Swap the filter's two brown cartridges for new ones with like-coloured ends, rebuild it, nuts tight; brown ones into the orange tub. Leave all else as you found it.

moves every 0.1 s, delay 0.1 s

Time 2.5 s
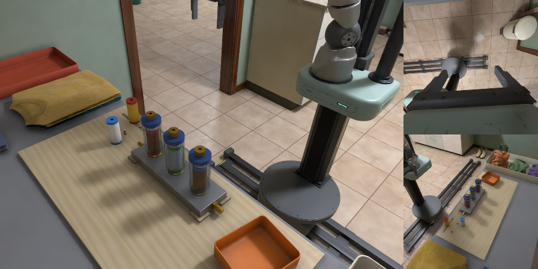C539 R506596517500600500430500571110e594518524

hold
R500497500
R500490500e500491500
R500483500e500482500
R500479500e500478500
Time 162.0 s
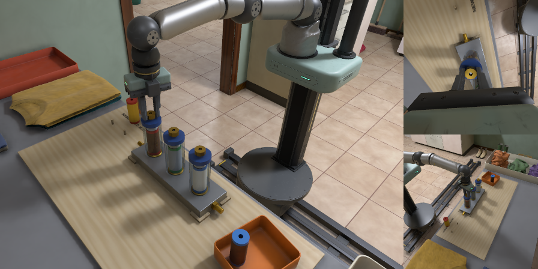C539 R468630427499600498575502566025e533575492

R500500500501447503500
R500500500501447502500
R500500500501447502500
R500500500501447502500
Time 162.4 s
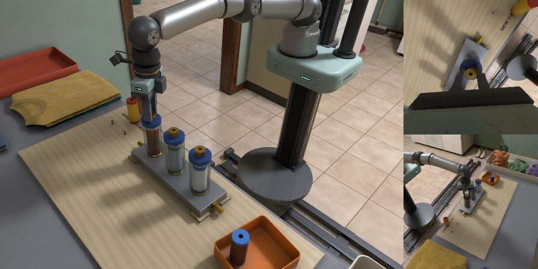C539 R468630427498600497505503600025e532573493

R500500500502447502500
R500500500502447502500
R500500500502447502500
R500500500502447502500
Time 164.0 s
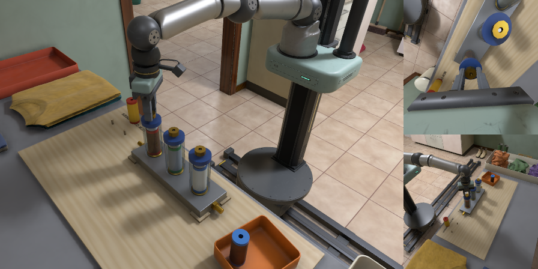C539 R468630427498600498502498400025e531574494

R500499500501447502500
R500500500501458502510
R500500500501480501500
hold
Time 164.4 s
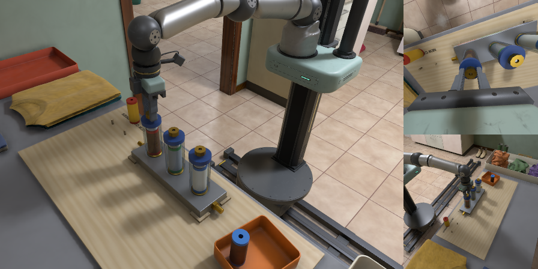C539 R468630427498600498556499417035e530574495

hold
R500499500500512500500
R500499500499534500500
R500500500499548499500
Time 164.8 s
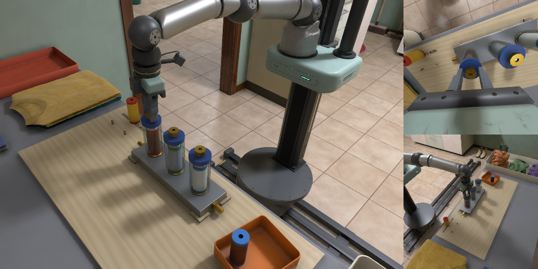C539 R468630427498600498536499407035e531574495

R500500501499552499500
R500501499499553499500
R500500500498553499500
R500501500498553499500
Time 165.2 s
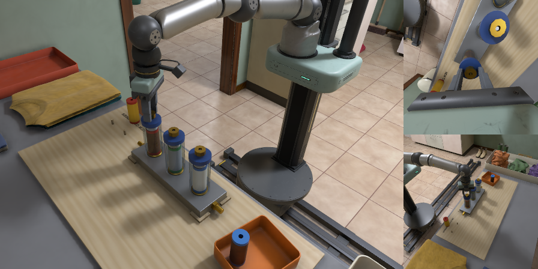C539 R468630427498600498458497409035e531573494

R500500500499553499500
R501500499499553498500
R500500500499553498500
R499500501499552499500
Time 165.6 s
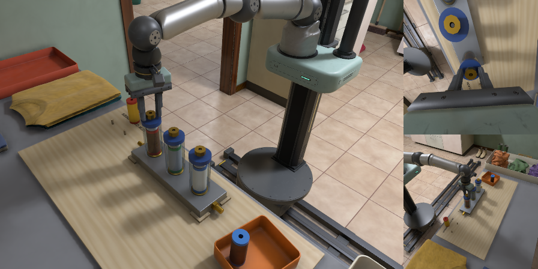C539 R468630427498600498405497467035e532574493

R500500500499552499500
R501499500498553499500
R500500500499553499500
R500500500499553499500
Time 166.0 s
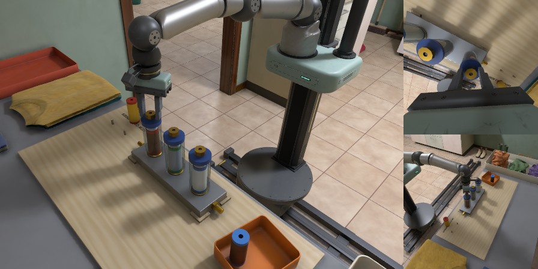C539 R468630427498600498411499545035e532574493

R500501499499553499500
R500499501498553499500
R500500501498553499500
R500500500499553499500
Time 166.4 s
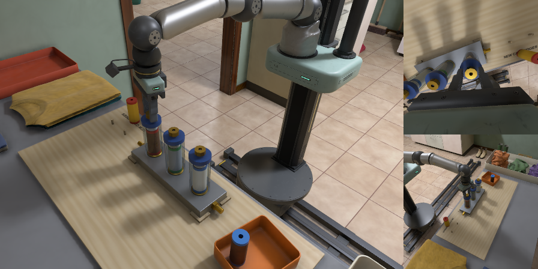C539 R468630427497600498480502598035e533572492

R500500500499553498500
R500500499498552499500
R500500500498553499500
R501500500499553499500
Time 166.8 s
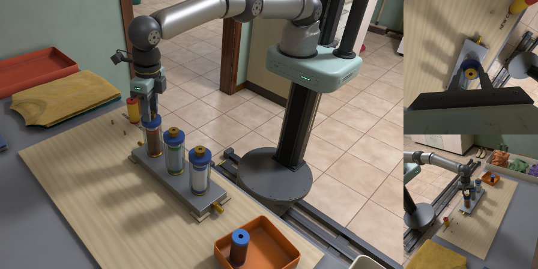C539 R468630427498600498557503582035e534573492

R500500500499552499500
R500500500498553499500
R499500500498553499500
R500500500499553499500
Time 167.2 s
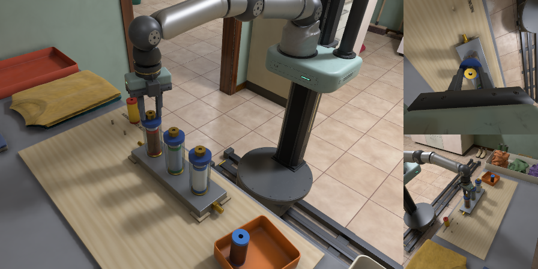C539 R468630427498600498599503516035e534572491

R500500500499553499500e498502501
R500499500499541499500
R499500500499519499500
hold
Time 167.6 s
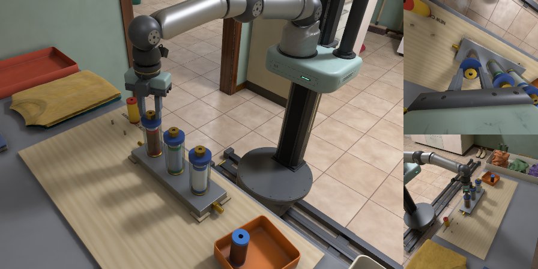C539 R468630427498600498595501470035e534574491

R500500500500500500500
hold
R500500500500500500481
hold
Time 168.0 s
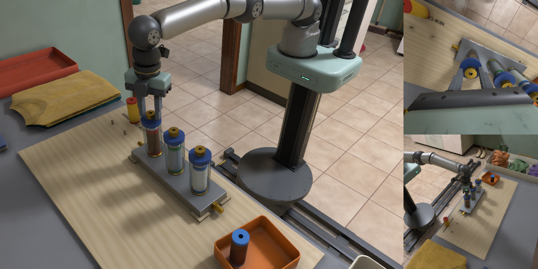C539 R468630427498600498595501469027e534574491

hold
hold
R500500500500488501500
R500500500501467501500
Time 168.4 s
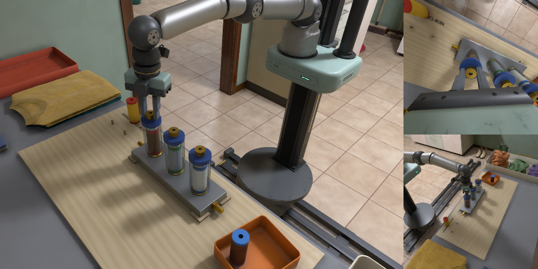C539 R468630427498600497597502476025e534573492

R500500500502452501500
R500500500502447502500
R500500500501447503500
R500500500501447503500
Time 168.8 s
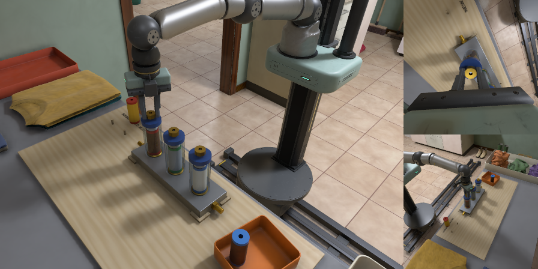C539 R468630427499600497587503550025e533573492

R500500500502447503500
R500500500502447503500
R500500500501447502500
R500500500501447502500
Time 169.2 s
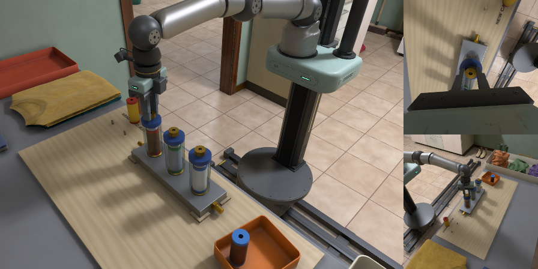C539 R468630427498600498524503597025e533573493

R500500500501447502500
R500500500501447502500
R500500500502447502500
R500500500502447502500
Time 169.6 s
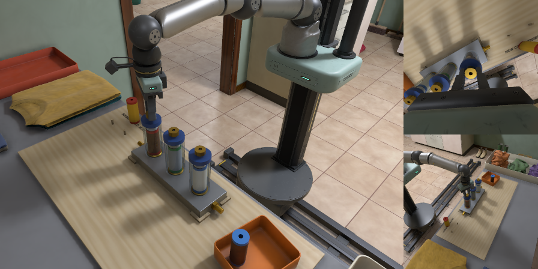C539 R468630427498600497439501579025e532571494

R500500499502447501500
R500500499502447502500
R500500499502447502500
R500500499502447502500
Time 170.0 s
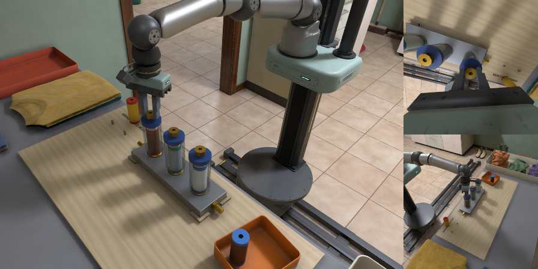C539 R468630427499600497402499521025e531573494

R500500499502447503500
R500500499501447503500
R500500499501447503500
R500500499502447503500
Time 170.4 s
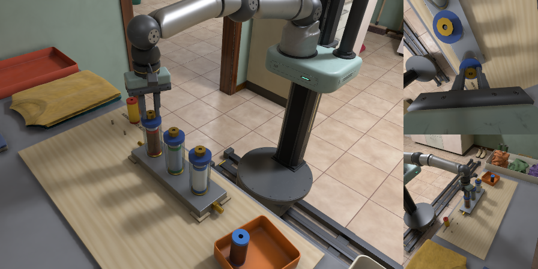C539 R468630427499600497417497444025e531573494

R500500499502447503500
R501500499501447502500
R501500499501447502500
R501500499501447502500
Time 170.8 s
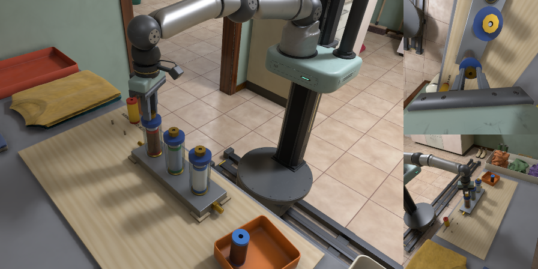C539 R468630427498600498483497402025e531574494

R501500500501447501500
R501500500501447501500
R501500500501459501510
R501500500501481501500
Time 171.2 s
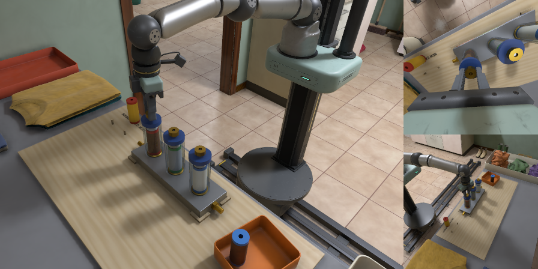C539 R468629427498600497553498415027e530574495

hold
hold
R500500500500512500500
R500500500499533499500
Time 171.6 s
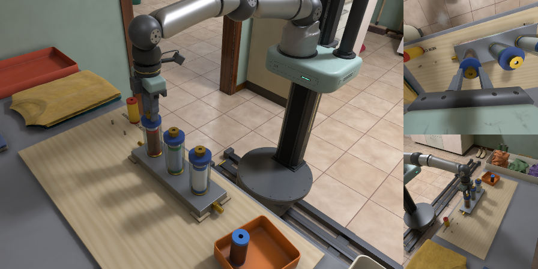C539 R468629427497600498544499410035e530573495

R500500500499548499500
R499500500499552499500
R500500500499553499500
R500500500499553499500
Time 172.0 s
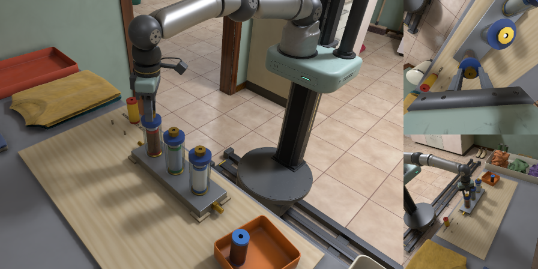C539 R468629427497600498477497403035e531573494

R500500500498553499500
R500501500498553499500
R500499501499553498500
R501500499499552498500
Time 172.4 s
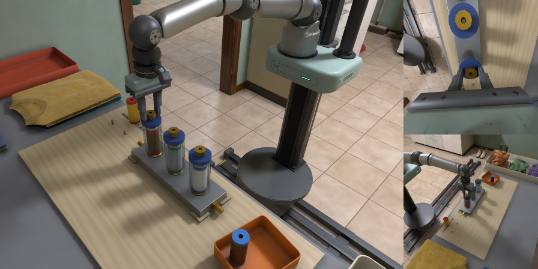C539 R468629427498600498414497449035e531574494

R500500500499552499500
R500500501499553499500
R500500500498553499500
R500501500498553499500
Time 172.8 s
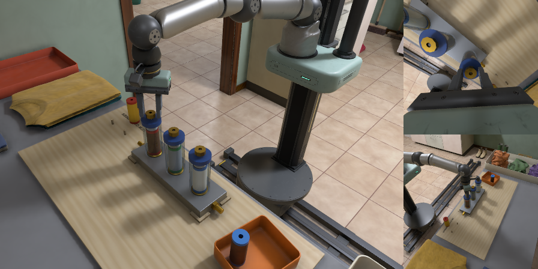C539 R468630427498600498404498526035e532573493

R500499500499553499500
R500500500499553499500
R500500499498553499500
R500499501498552499500
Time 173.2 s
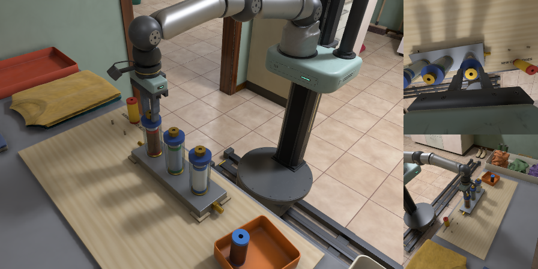C539 R468629427497600498452501588035e533572493

R500500500498552498500
R500500500499553498500
R500500500499553499500
R500501499498553499500
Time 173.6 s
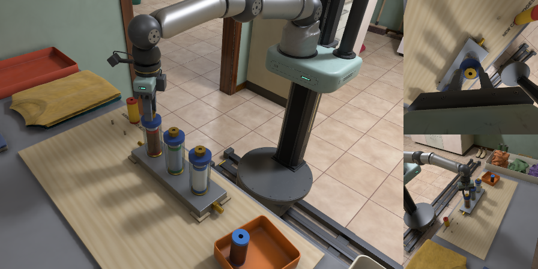C539 R468630427498600498530503595035e533573492

R500500500498553499500e499497502
R500500500499552499500
R500500500499553498500
R500499500498553499500
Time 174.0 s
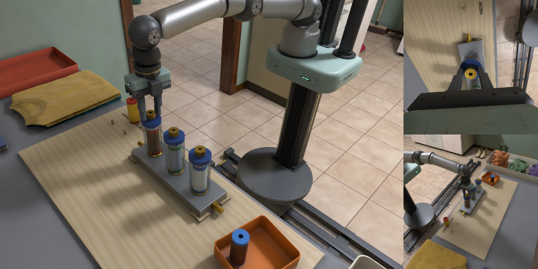C539 R468629427498600498589503545035e533573492

R499500500498553499500
R500500500499553499500
R500501500499540499500
R500500500499519500500
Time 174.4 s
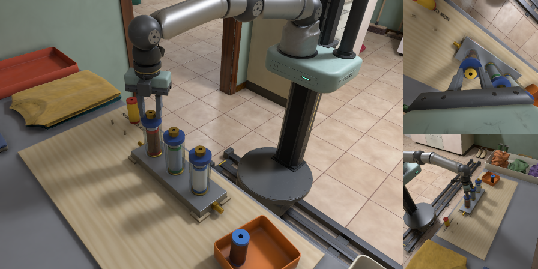C539 R468630427498600498596502474035e534572491

R500499500500505500500
hold
hold
hold
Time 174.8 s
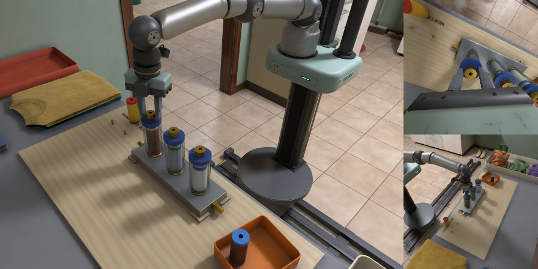C539 R468630427498600498595502469035e534573491

R500499500500500500481
R500500500
hold
hold
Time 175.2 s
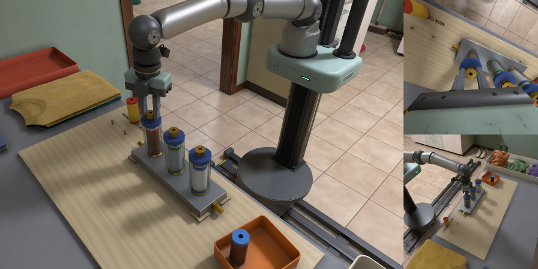C539 R468629427498600498595502469025e534573491

R500500500500488500500
R500500500501466501500
R500500500501452501500
R500500500502448502500
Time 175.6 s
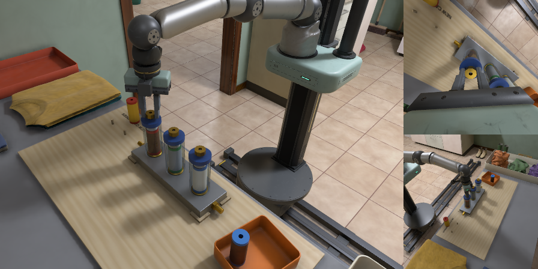C539 R468629427499600497598502521025e533573492

R500500500502447502500
R500500500502447502500
R500500500501447502500
R500500500501447503500
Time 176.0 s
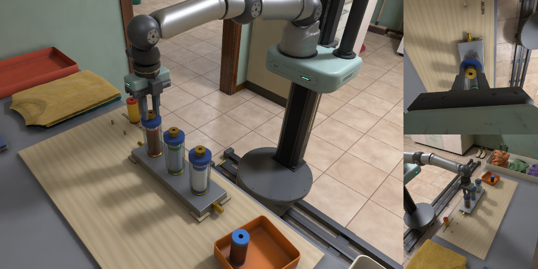C539 R468629427499600498561503580025e533574492

R500500500501447503500
R500500500501447502500
R500500500501447501500
R500500500502447502500
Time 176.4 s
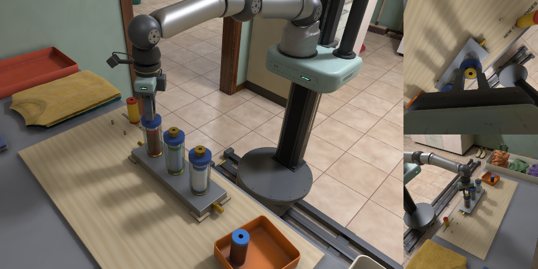C539 R468629427498600497485502599025e532573493

R500500500502447502500
R500500500502447502500
R500500500502447502500
R500500500502447502500
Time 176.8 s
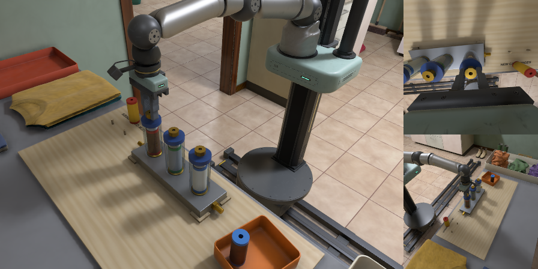C539 R468629427498600497418500558025e532573493

R500500500502447502500
R500500499502447502500
R500500499502447502500
R500500499502447503500
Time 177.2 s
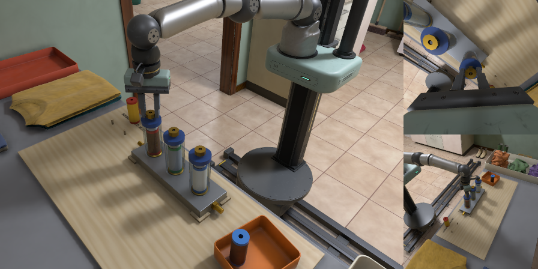C539 R468629427499600498402499482025e531575493

R500500499501447503500
R500500499501447502500
R500499499501447502500
R500499499501447503500
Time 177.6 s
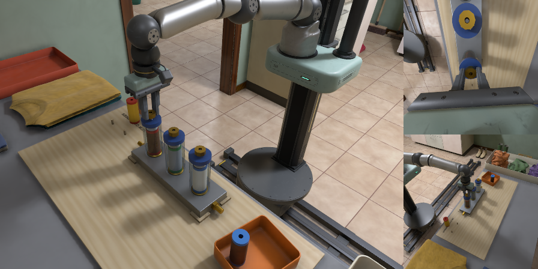C539 R468629427499600498445497416025e531575493

R500499499501447503500
R500499500501447502500
R501499500501447501500
R501499500501447502500
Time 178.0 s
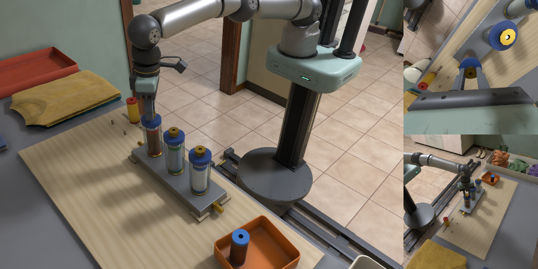C539 R468629427498600498522498402025e531574494

R501499500501458502510
R500500500501480501500
hold
hold
